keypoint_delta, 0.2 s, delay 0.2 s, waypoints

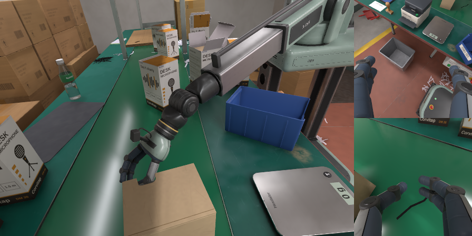R -151 398 309, -61 64 -46, -60 0 80, 20, tips 0 -19 145, 12 18 146, -12 18 146. L 705 166 338, -56 74 -38, -58 -2 81, 126, tips 0 75 145, 12 -74 147, -12 -74 147. Camera 1210, -5 56 83, 100 8 0

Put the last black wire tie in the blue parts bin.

R505510495497500504503500496t500503499i500498499m500498499 L500502500
